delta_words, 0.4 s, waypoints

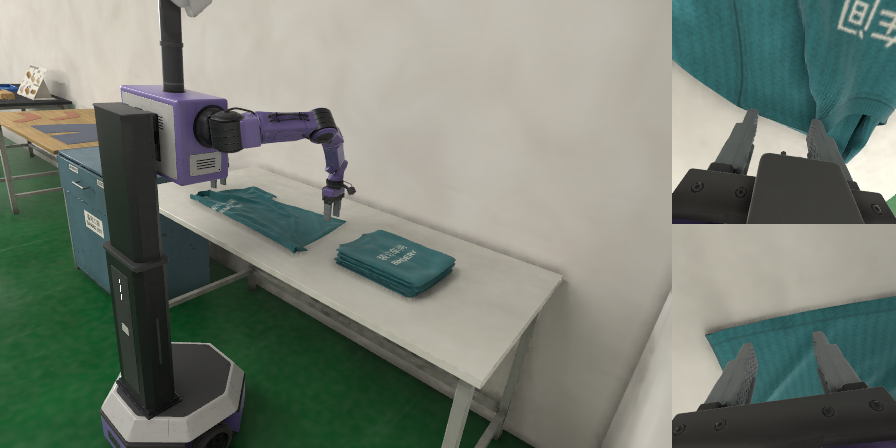R 41 638 1630, 0 100 0, -50 0 -86, 60. L -486 636 1907, 0 100 0, -43 0 -90, 55. Base. Camera 696, 3 38 92, 100 -9 0

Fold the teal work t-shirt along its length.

R right 1 down 43 away 1 L right 1 down 44 tipaway 0 B500500500
